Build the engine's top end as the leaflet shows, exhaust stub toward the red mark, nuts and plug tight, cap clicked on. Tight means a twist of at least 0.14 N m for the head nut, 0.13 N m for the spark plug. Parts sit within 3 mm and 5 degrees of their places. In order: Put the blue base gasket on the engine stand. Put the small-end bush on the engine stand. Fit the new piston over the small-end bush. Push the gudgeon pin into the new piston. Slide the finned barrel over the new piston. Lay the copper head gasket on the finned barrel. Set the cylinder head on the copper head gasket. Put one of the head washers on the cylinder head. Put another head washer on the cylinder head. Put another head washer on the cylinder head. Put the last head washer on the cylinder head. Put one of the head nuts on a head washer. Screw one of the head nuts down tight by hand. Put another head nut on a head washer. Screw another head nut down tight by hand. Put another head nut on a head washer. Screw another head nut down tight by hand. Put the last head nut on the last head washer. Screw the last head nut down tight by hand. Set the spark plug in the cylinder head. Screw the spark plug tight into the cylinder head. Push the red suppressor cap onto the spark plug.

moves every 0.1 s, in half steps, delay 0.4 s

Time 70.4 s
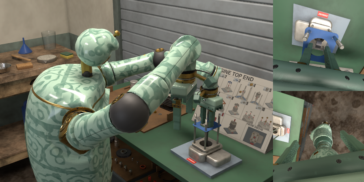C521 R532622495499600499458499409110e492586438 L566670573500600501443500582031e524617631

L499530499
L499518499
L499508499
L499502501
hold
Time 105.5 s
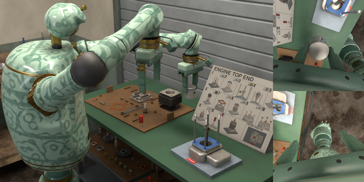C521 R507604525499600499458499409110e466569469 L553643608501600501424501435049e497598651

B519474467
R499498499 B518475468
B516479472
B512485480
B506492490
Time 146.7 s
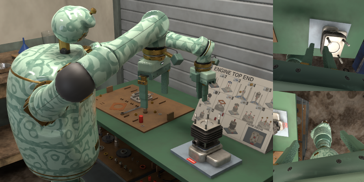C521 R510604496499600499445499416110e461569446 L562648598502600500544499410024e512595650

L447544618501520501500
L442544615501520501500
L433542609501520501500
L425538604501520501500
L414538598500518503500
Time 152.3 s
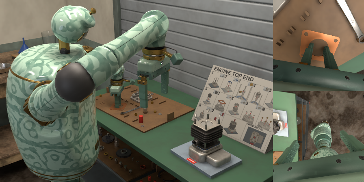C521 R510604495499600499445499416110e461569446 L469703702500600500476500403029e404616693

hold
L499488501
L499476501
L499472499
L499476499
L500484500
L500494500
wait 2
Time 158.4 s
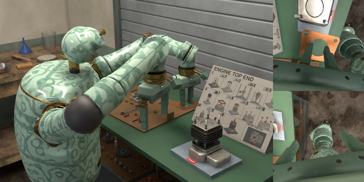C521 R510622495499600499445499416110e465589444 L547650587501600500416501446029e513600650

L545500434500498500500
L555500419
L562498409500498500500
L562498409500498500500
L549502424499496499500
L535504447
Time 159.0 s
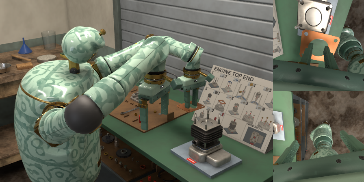C521 R510622495499600499445499416110e465589444 L556650575501600501417501445029e517601636

L519502473
hold
hold
hold
hold
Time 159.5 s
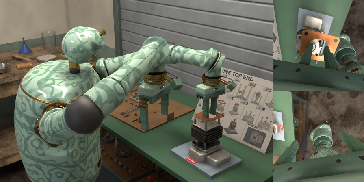C521 R510622495499600499445499416110e465589444 L567650559500600501418500443029e519605612

hold
L499496501
hold
hold
hold
L498500518
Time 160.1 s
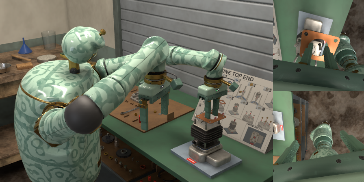C521 R510622495499600499445499416110e465589444 L567650559501600500418501443029e519605612

L498502538
L498502552
L496504554
L497506542503500500500
L498510530
L498508516
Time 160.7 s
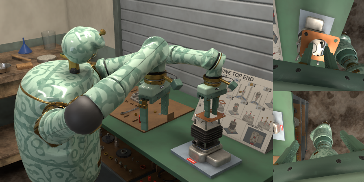C521 R510622495499600499445499416110e465589444 L567650565501600500418501443029e520604619

hold
hold
hold
hold
L499502501
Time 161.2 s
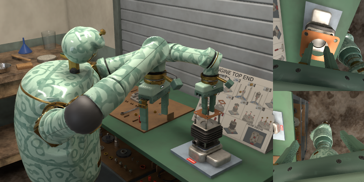C521 R510622495499600499445499416110e465589444 L567652572501600502418502443029e520605626

L499504501499498501500
L496506501
L496504501
L497506500
L500504500
L500502500
hold
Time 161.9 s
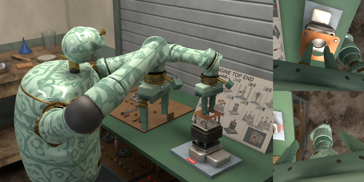C521 R510622495499600499445499416110e465589444 L566654572500600501418501443029e520606627

hold
L497498500
L497502500
L497512500499500499500
L499526501
L499536501
L499538501
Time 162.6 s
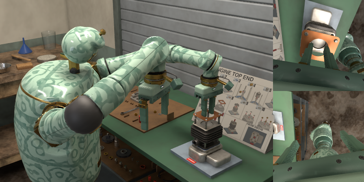C521 R510622495499600499445499416110e465589444 L566655572500600501418501443029e520606627

L500530500
L500518500
L497508500
hold
hold
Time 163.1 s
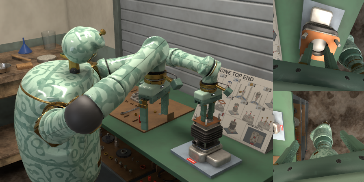C521 R510622495499600499445499416110e465589444 L566662572501600501418501443029e521611629

hold
hold
hold
L500498500500498500497
hold
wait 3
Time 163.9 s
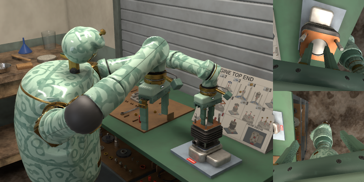C521 R510622495499600499445499416110e465589444 L566664572501600501418501443029e521612629

L499484501
L497464500
L497444500
L497432500
L499444501
L500472500
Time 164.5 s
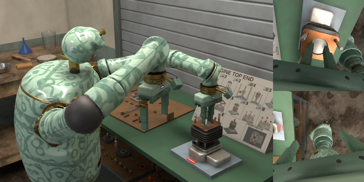C521 R510622495499600499445499416110e465589444 L566661572501600501419501442026e521610628

L500494500
hold
L499498501500500500540
R497498500 L496486504500500500540
L494468511500498500540
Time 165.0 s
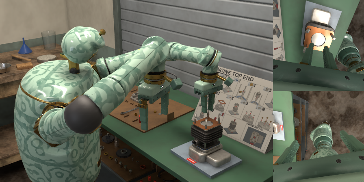C521 R510622495499600499445499416110e465589444 L566651572501600501419501442026e520604627

L484468541500488500540
L466488583500476500536
L455506614499468501500
L449514628499464501500
L447518627501462501500
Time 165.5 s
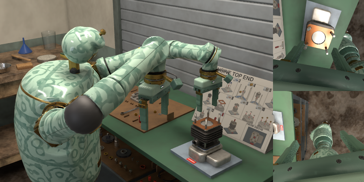C521 R510622495499600499445499416110e464589444 L565646576501600501421501439104e518601630

L447522621501462501500
L449528622500464503500
L449534625500464503500
L449538622500464503500
L450538621501464501500
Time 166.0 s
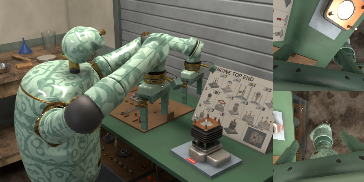C521 R510622495499600500445499416110e464589444 L551651609502600500446501416110e507601662

L450538621501464501500
L449536622501464501500
L450536621501464501500
L450538621501464501500
L450538624501464501500
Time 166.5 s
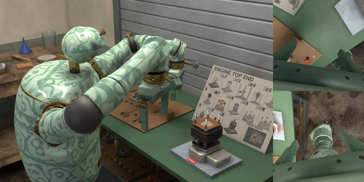C521 R510622495499600500445499416110e464589444 L539659637501600500472500404110e486611687

L449536622501464501500
L450536621501464501500
L450538624501464501500
L452538622501464501500e418554504
L450538624501464501500e429552499
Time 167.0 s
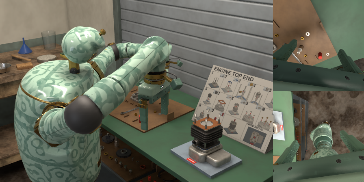C521 R510622496499600499445499416110e464589444 L526669667501600500503500400110e462626699

L450538621501464499500e439544495
L449538622503462500500e448540492
L450536624503462500500e458536491
L452536622501464501500e472530491
L457538603501470501500
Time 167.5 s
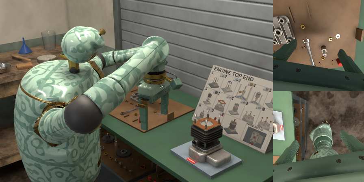C521 R510622496499600499445499416110e464589444 L513679698501600499535499406110e442639700

L469538569503480500500
L484528538503490500500
L493514515
hold
hold
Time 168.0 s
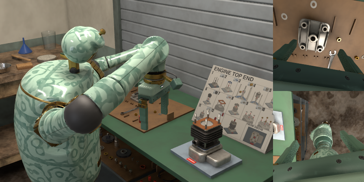C521 R510622496499600499445499416110e464589444 L501689724500600499559499419110e435646698

L499502501
L501522501
L504542501501502499500e500520494
L503550500e499524493
L500544500501500499500e500522494
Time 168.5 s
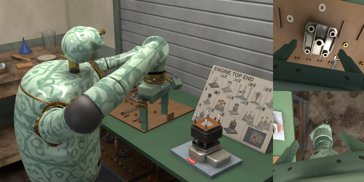C521 R510622495499600499445499416110e464589444 L500691726500600500560500420110e435646698

L500528500
L500510500
hold
hold
L500498500500500500474
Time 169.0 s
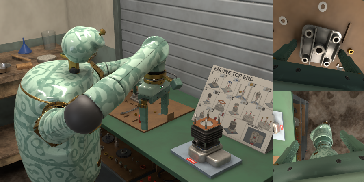C521 R510622496499600499445499416110e464589444 L501701726500600500560500420110e435651697

hold
hold
hold
hold
hold
L501474496500502500500
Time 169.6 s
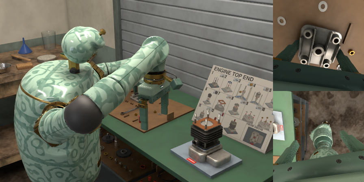C521 R510622496499600499445499416110e464589444 L501701726501600500560500420096e435651697

L503448486500508500500
L515432452500526500500e504478507
L528428417500546500500e513478507
L540430394500560500500e523472509
L543438383499566501500e532466510
L543446378499570501500e544462511
L543452378500572500500e551458509
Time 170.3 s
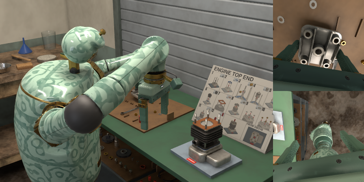C521 R510622496499600499445499416110e464589444 L504690718501600501545500411096e435647698

L544454376500572500500e559456507
L544456373499570501500e572450502
L544456373499572501500
L544456373500572500500
L544458376499572499500
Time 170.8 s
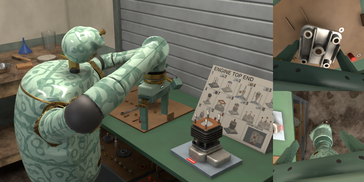C521 R510622496499600499445499416110e464589444 L517676684501600501479501402096e447637700

L543456375499572499500
L543458375500570500500
L544456373500570500500e596422443
L546456375497572500500
L544456376499572499500
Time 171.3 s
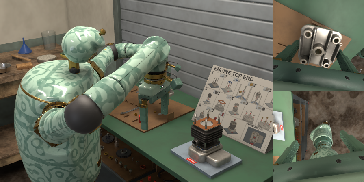C521 R510622496499600499445499416110e464589444 L528666656500600500429500429096e469619696

L544458373499572499500
L543458375499572499500
L544458373499572499500
L544462373499572499500
L544470373499572499500
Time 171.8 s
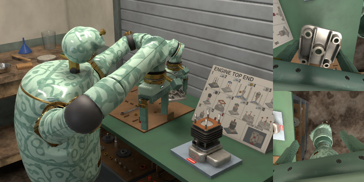C521 R510622496499600499445499416110e464589444 L541656624500600501401500485096e494603679

L546478372499574499500
L546486369499574499500
L544490376499570499500
L534496397497558497500
L525500425497542497500
